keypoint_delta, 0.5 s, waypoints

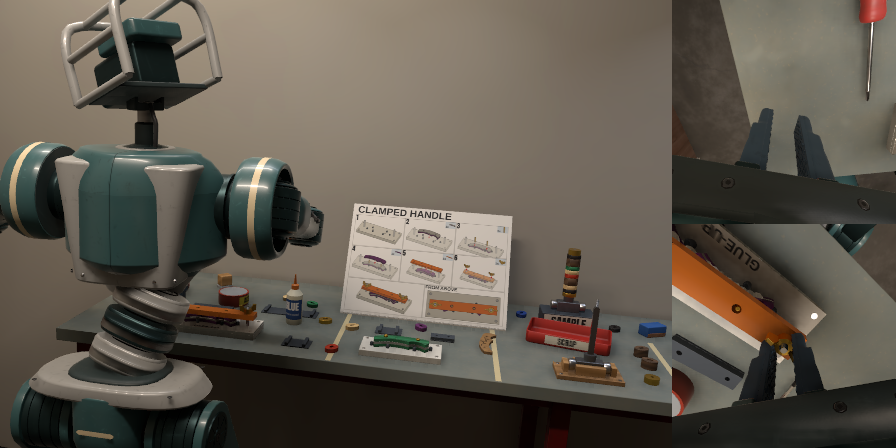R -353 520 1515, -1 100 2, -75 0 -66, 17. L -526 486 1629, 1 100 0, 86 -1 -51, 22. Base. Camera 1388, 1 21 98, 100 -5 0

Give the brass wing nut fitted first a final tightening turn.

R501501499505500475501500522 L501499500499501499499501499 B500500500
